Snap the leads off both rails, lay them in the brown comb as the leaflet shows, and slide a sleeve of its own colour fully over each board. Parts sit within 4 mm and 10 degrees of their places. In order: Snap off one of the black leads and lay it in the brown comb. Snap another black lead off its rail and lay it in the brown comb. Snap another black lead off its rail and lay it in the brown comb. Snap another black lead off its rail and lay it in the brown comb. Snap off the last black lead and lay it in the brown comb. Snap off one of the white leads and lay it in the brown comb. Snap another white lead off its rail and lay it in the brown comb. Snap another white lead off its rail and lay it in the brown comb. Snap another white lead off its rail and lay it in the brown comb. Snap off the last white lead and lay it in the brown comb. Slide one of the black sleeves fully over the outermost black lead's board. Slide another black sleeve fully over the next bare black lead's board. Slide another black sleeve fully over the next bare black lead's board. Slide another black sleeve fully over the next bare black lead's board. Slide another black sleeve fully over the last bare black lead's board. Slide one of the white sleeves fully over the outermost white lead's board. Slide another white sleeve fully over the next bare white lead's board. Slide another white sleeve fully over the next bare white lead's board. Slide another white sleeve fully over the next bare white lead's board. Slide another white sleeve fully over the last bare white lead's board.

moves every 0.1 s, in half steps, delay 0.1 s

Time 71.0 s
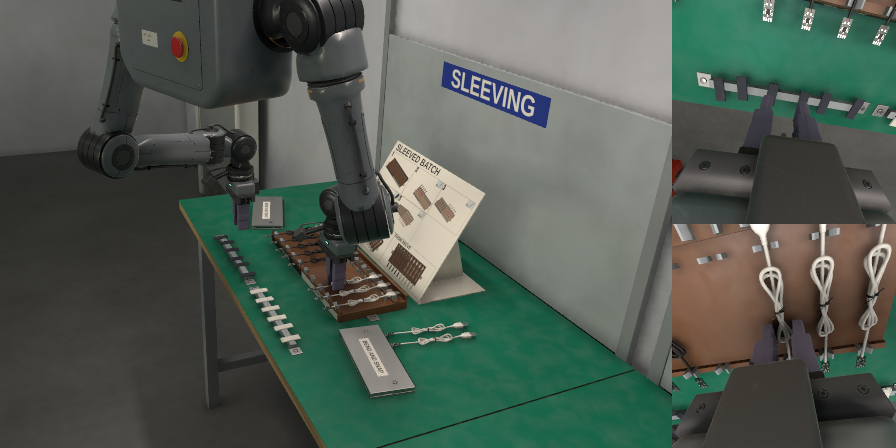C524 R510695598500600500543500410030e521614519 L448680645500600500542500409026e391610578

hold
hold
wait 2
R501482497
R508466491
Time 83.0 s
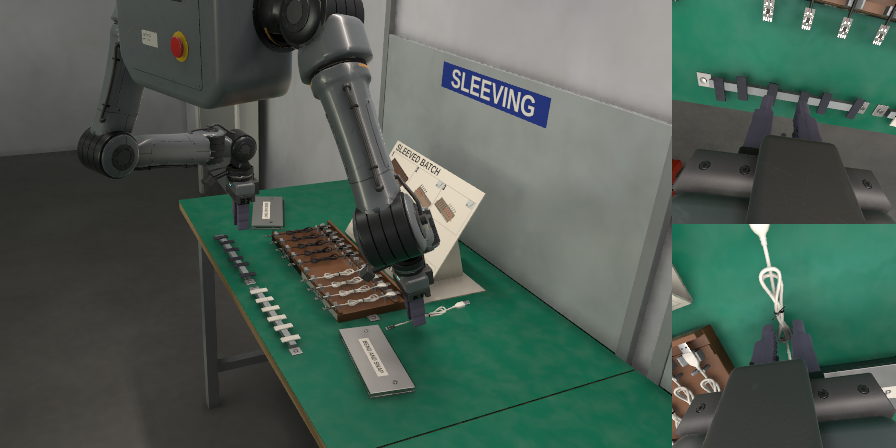C524 R555693561522597506527500404020e528602478 L448680645500600500542500409026e391610578

R472478524496494508500
R448474545497494510500
R427478559495492510500
R419486572495492510500e459536565
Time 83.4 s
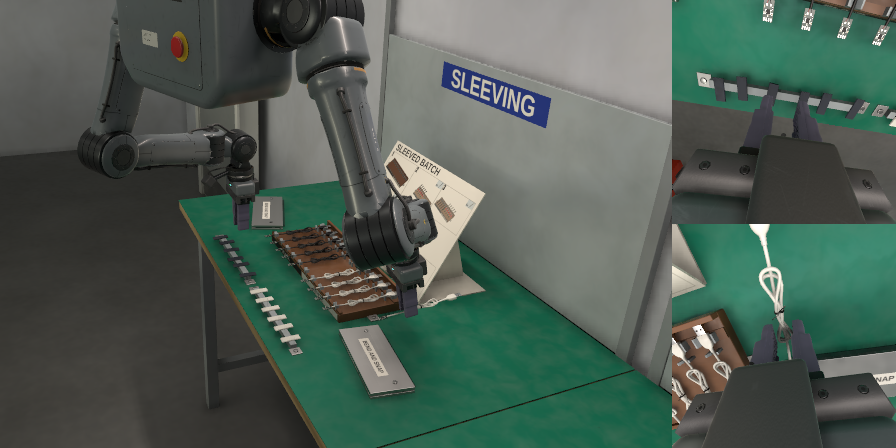C524 R547689568516599505531500405020e520608485 L448680645500600500542500409026e391610578

R421494578497494510500e467532570
R424498581497494510500e467528577
R425500583495492510500
R426500587497492510500
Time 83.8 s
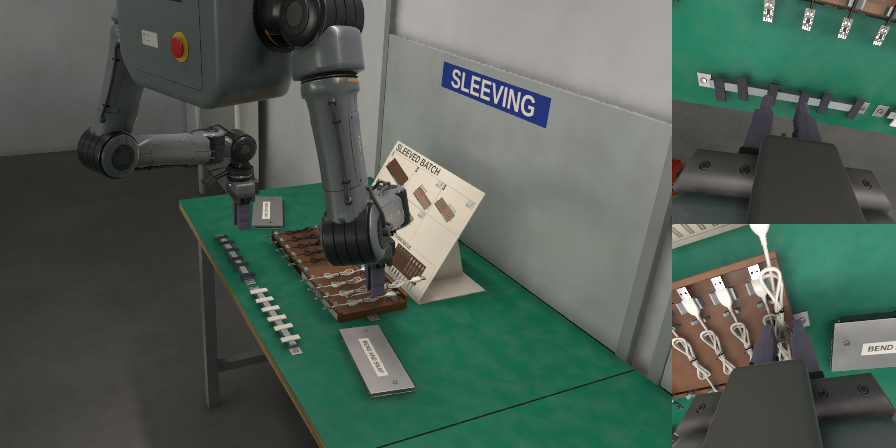C524 R529687585508600502536499407020e513614502 L448680645500600500542500409026e391610578

R430500585497492510500
R432500585497494510500
R430500585498496507500
R433500582
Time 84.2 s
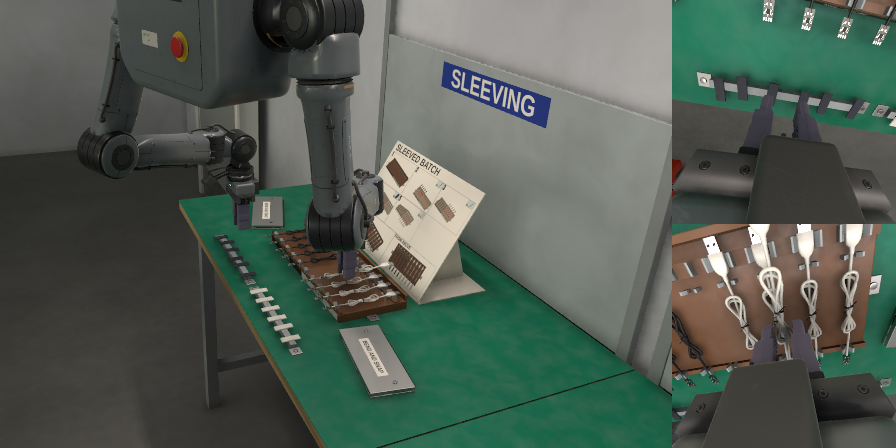C524 R513688604501600500541499409020e507616521 L448680645500600500542500409026e391610578

R441506575
R461522552
R481534525
R494534506e517494518
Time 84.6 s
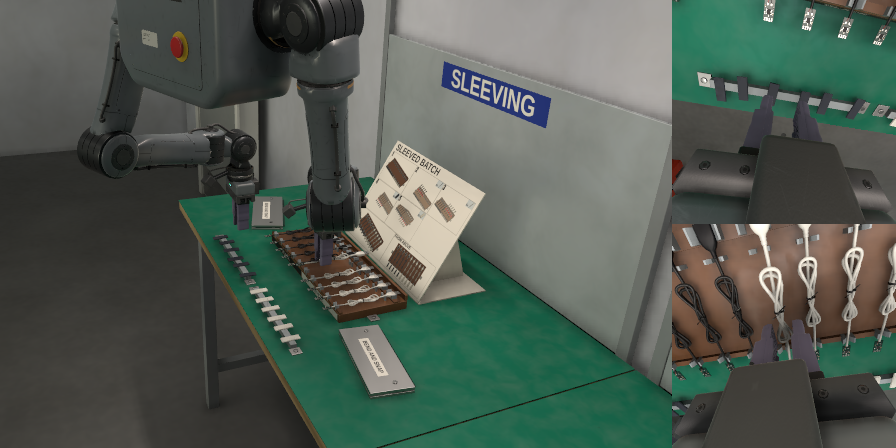C524 R502691618501600499542499409020e508614534 L448680645500600500542500409026e391610578

R500524500501500502510
R502512499
hold
hold
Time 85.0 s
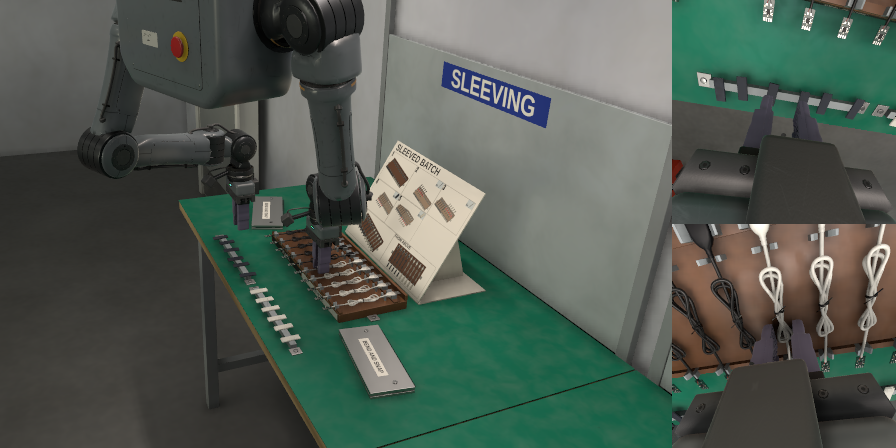C524 R501695618500600499542499409020e510613535 L448680645500600500542500409026e391610578

hold
hold
hold
hold
R499482498500500500496 L492508513500498500497
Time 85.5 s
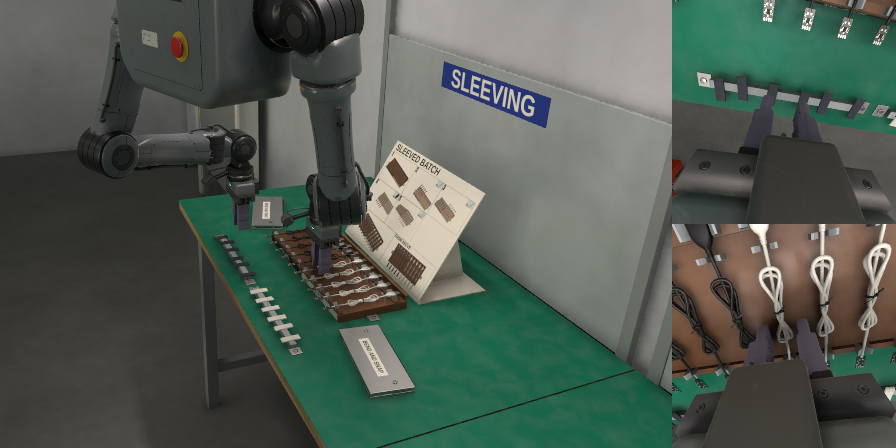C524 R501695618500600500542500409030e510613535 L448680645500600500542500409026e391610578

R495464491 L484520527500496500500
R484462459 L473534545500492500500
R470470424 L465544558500490500500
R461478404 L470536548500490500500
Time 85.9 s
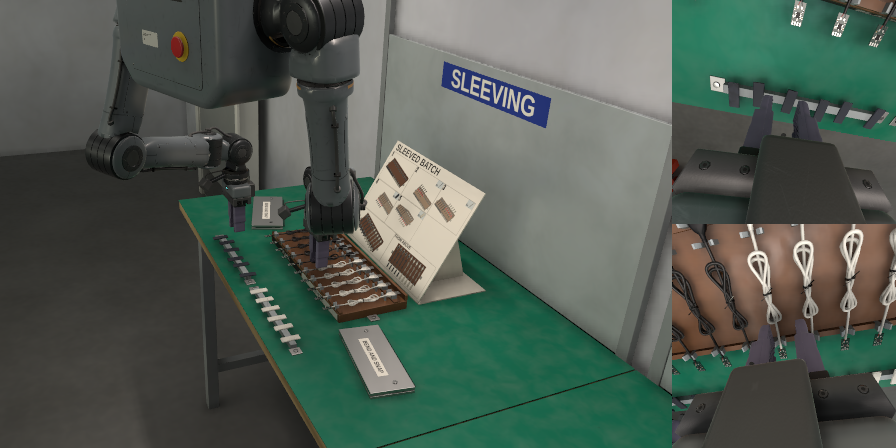C524 R498688609500600500542500409026e506616524 L443687654500600500547499412023e396612581

R460482402 L479524532
R462484401 L489512517503498501500
R461484399
R459482400
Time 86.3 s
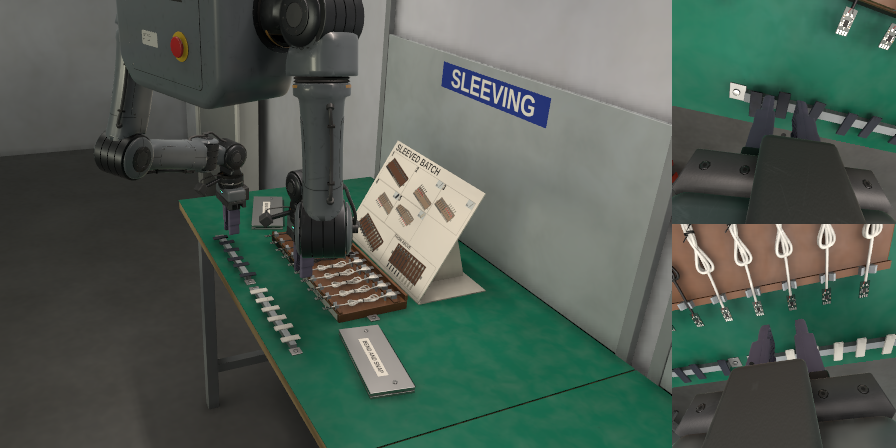C524 R489683587500600500542500409026e504615502 L440691659500600500549500413023e397613584

R461484405
R472488429
R482492453500500500500
R490496478
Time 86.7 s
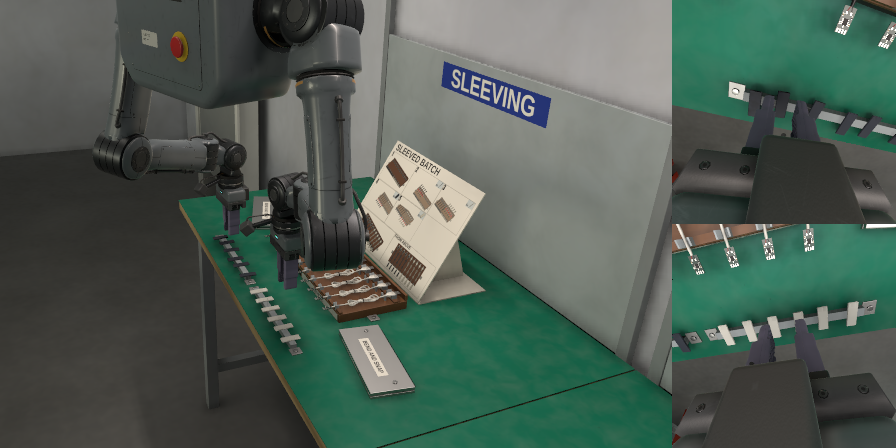C524 R483680571500600500542500409026e509611488 L440691659500600500550500413023e396613584

hold
hold
R500502500
L500502500
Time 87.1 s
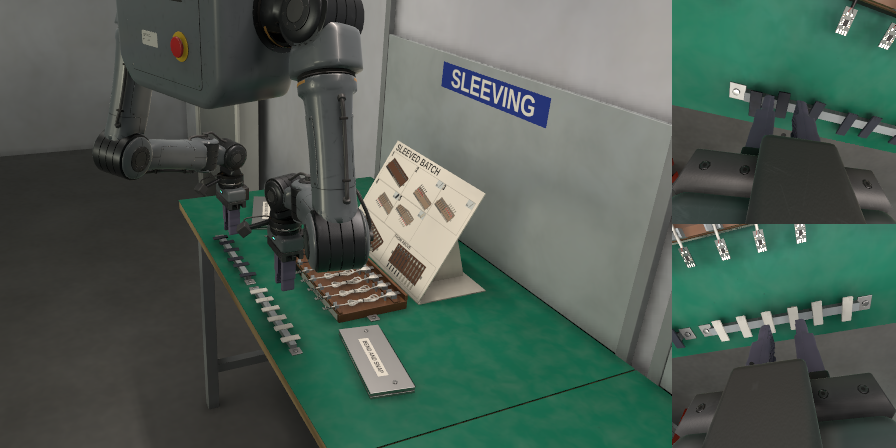C524 R482680570500600500542500409026e509611487 L440691659500600500550500413023e396613584

L492510496
L485518493
L482528491
L485532493
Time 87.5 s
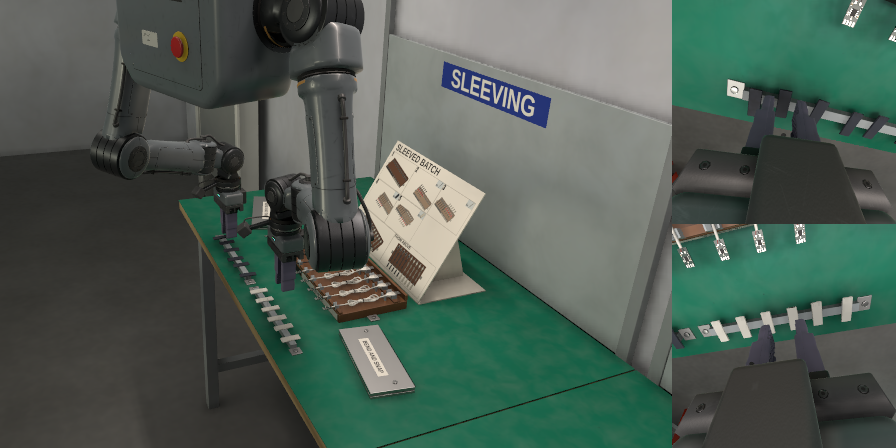C524 R482680570500600500542500409026e509611487 L437695657500600500550500413023e394612584

L492526494
L499516498
L500508500
L500502500
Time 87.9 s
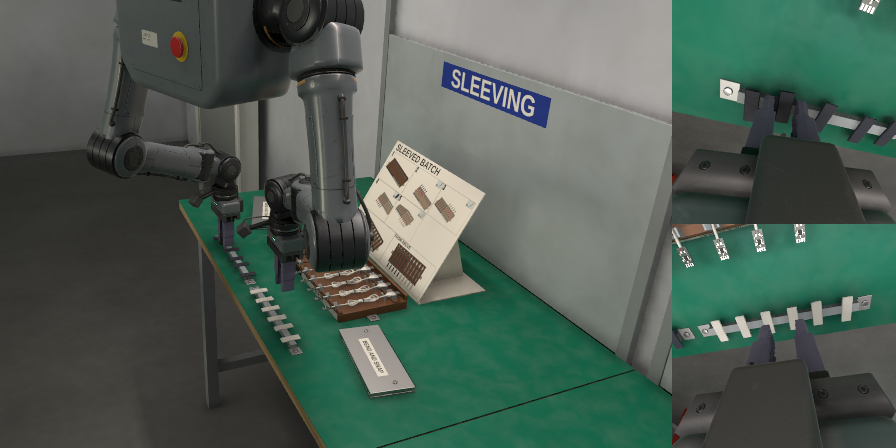C524 R483680570500600500542500409026e509611487 L436698657500600500549500413023e393612585

hold
L500502500500498500477
hold
L500502500500500500500
hold
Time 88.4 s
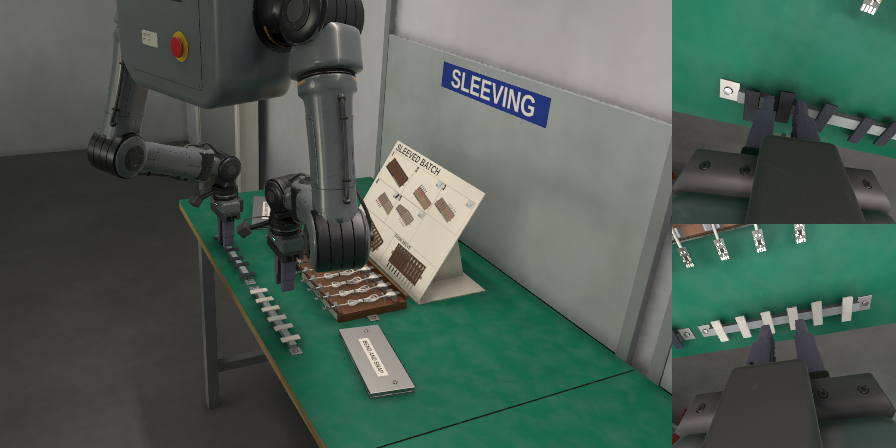C524 R483680570500600500542500409026e509611487 L436698657500600500550500413023e393612585

hold
hold
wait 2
L502488499
L510474499500502500500
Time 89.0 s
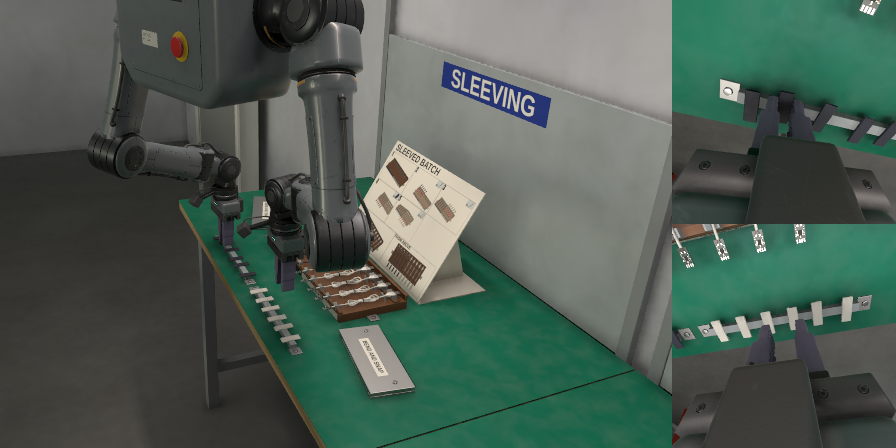C524 R483680570500600500542500409026e509611487 L436698657500600500550500413015e394612584

L538478493500508500500
L566490490500512500500
L571496497500510500500
L559498505500508500500
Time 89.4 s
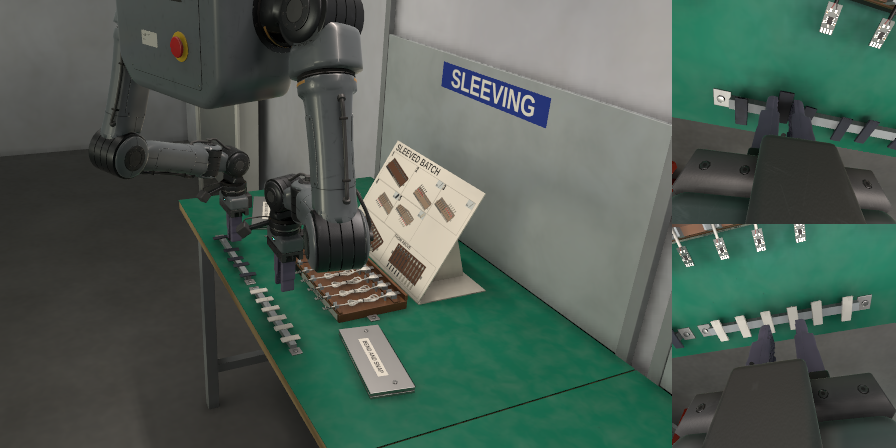C524 R483680570500600500542500409026e509611487 L446694655500600500545500410015e395613588

L546500510
L532500512
L517500507
hold
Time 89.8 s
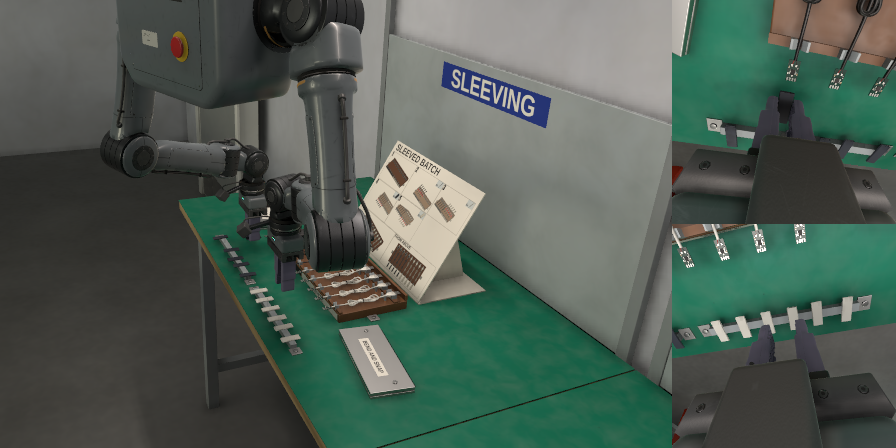C524 R483680570500600500542500409026e509611487 L455694658500600500542500409015e398614593

hold
hold
L505500502
L510500505
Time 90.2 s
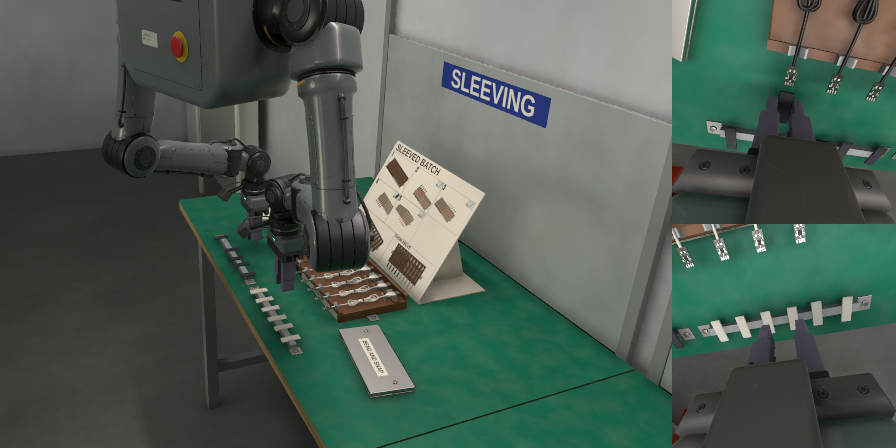C524 R483680570500600500542500409026e509611487 L456694658500600500542500409015e398615593

L510500505
L508502504
L505502502
hold
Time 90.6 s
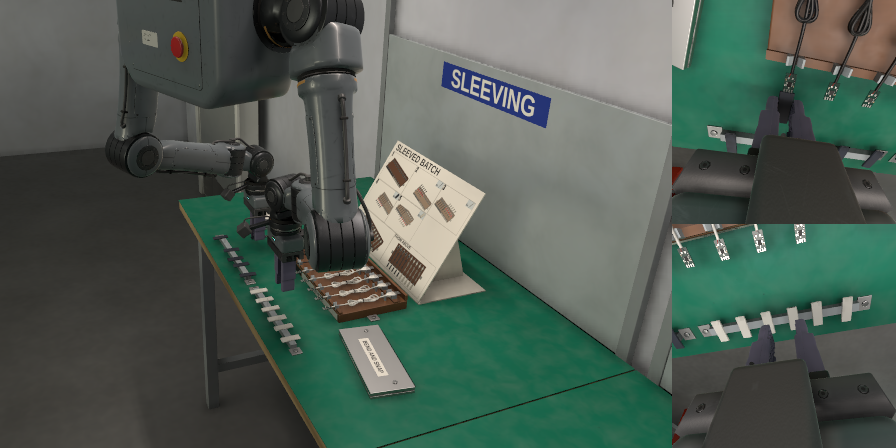C524 R483680570500600500542500409026e509611487 L458695659500600500542500409015e399615595

L503500501
L503502501
L508500504
L513498506
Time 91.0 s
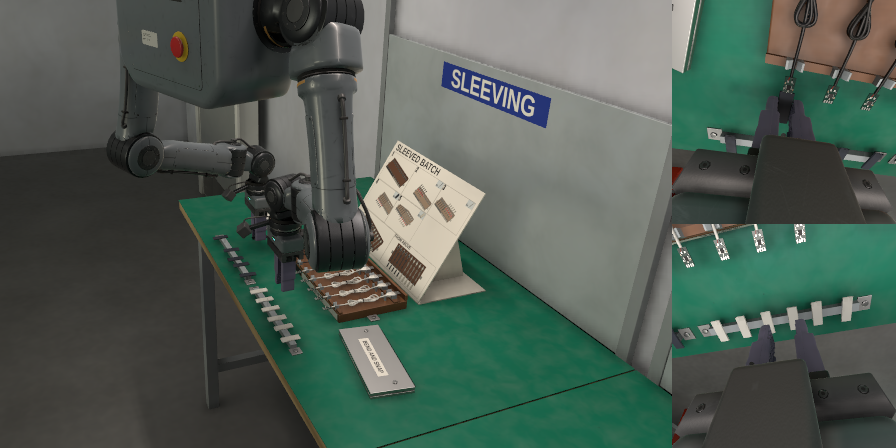C524 R483680570500600500542500409026e509611487 L458695659500600500542500409015e400615596

L515500507
L515500507
L512500504
L510500503
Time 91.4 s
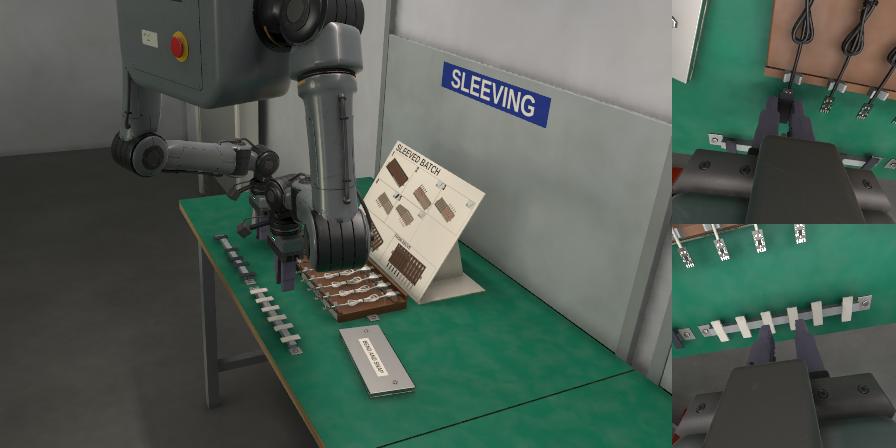C524 R483680570500600500542500409026e509611487 L462695661500600500542500409015e402615598

L503500501
L500500500
hold
hold
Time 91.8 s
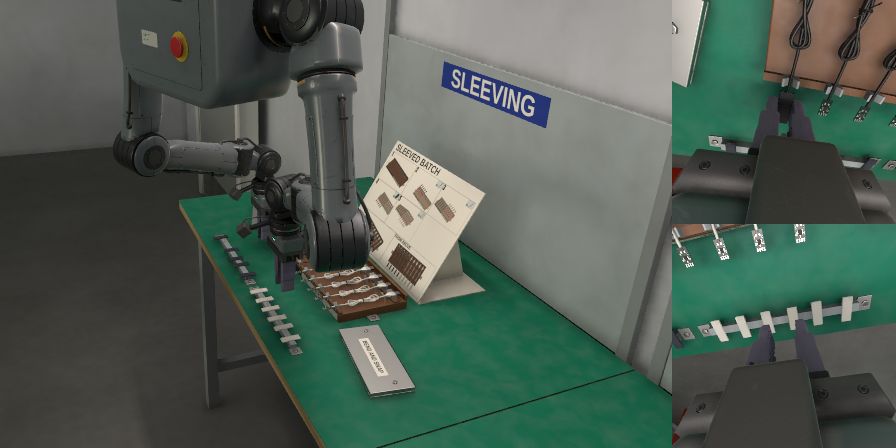C524 R483680570500600500542500409026e509611487 L462695661500600500542500409015e402615598

L500500500500500500510
L500500500500500500508
hold
hold
L498498501
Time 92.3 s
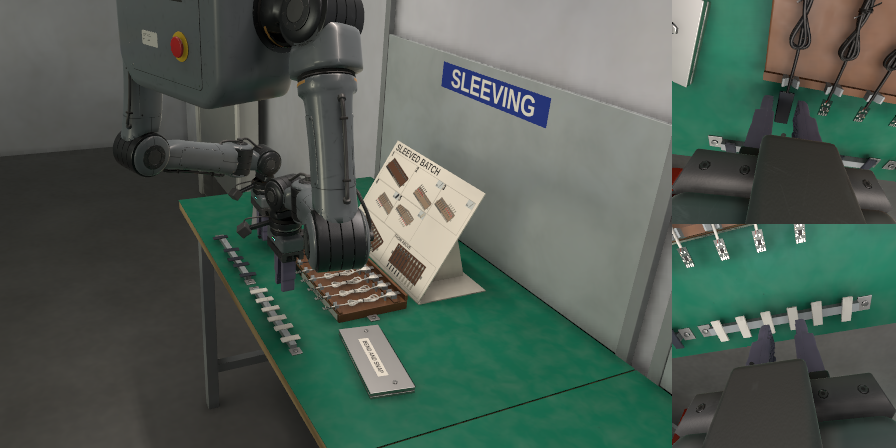C524 R483680570500600500542500409026e509611487 L462695661500600500542500409025e402615598

L497488499
L492480494
L471482478500504500500
L448490459498508501500
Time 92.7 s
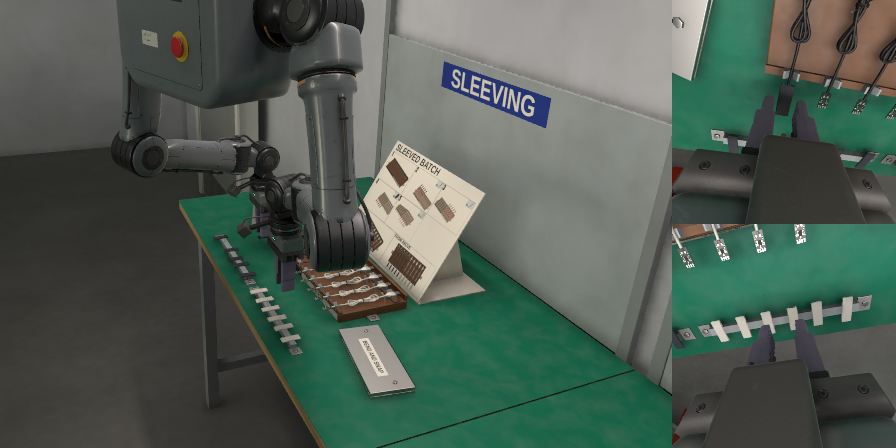C524 R483680570500600500542500409026e509611487 L459691659500600500541500409023e400615594

L434498451498508501500
L438500454500508500500
L455500467500506500500
L472500480500504500500
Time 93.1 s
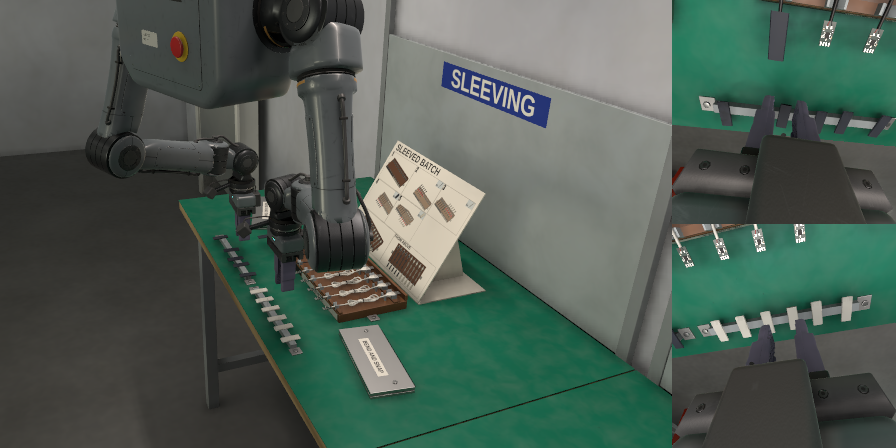C524 R482680570500600500542500409026e509611487 L446691649500600500536500407023e391611583

L489500491
L497500497
hold
hold
L490510497
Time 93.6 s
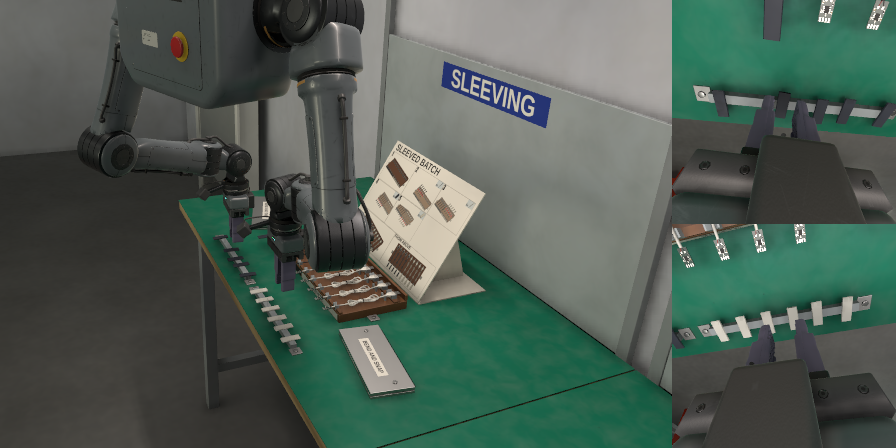C524 R483680570500600500542500409026e509611487 L445691647500600500535500406023e389610582

L484520495
L483528493
L485532494
L490526497
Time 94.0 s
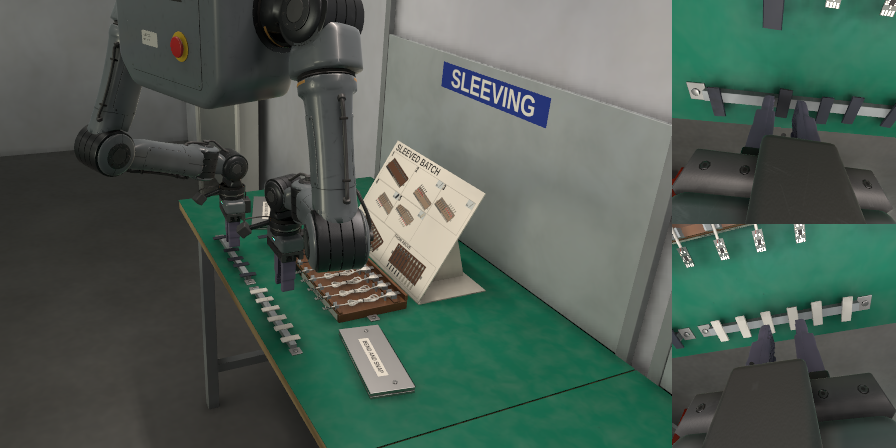C524 R483680570500600500542500409026e509611487 L442696646500600500535500406023e387610583

L497516499
hold
hold
L502502499500500500477
hold
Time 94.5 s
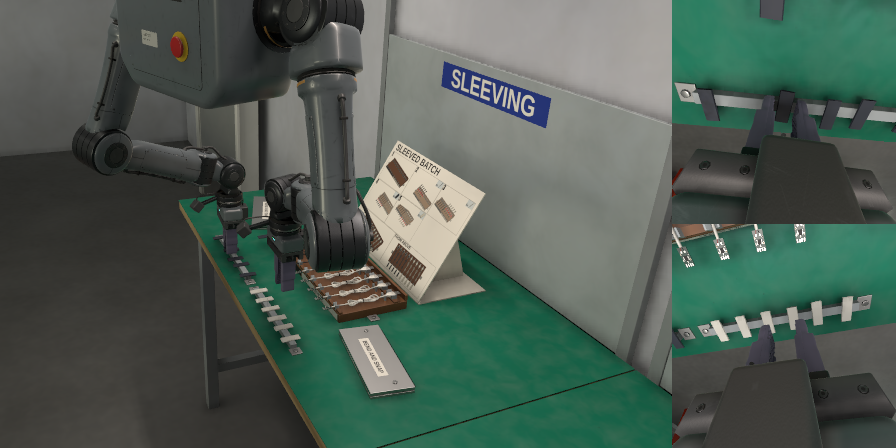C524 R482680570500600500542500409026e509611487 L441698646500600500535500406023e386610584

hold
hold
hold
L500502500
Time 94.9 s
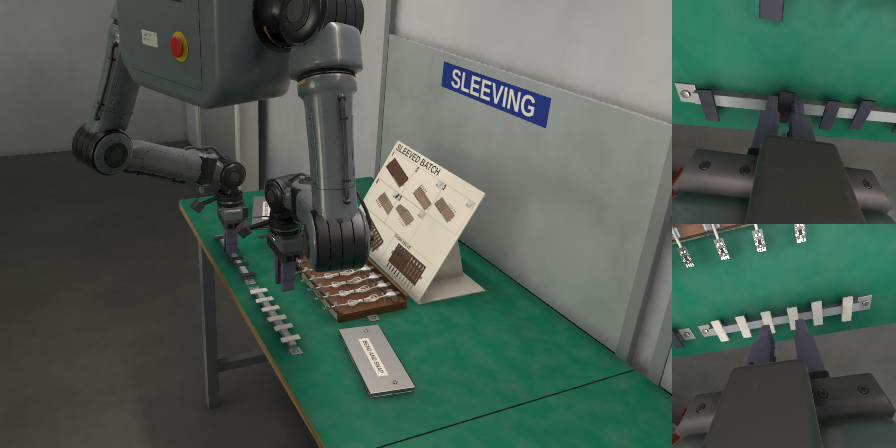C524 R483680570500600500542500409026e509611487 L441698646500600500535500406015e386610584

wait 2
L502488499
L510474499
L539478495500494500500
L566490494500488500500
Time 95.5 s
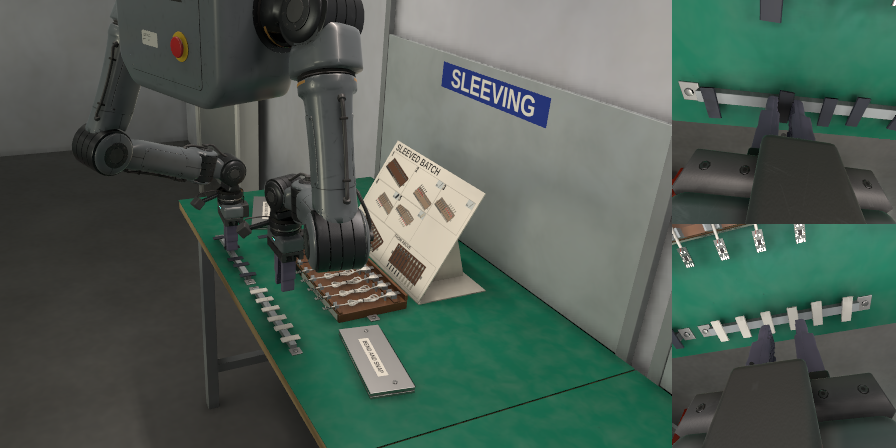C524 R482680570500600500542500409026e509611487 L443695646500600500536500407015e388610583

L570496501500490500500
L560498507500494500500
L544500510500496500500
L531502510
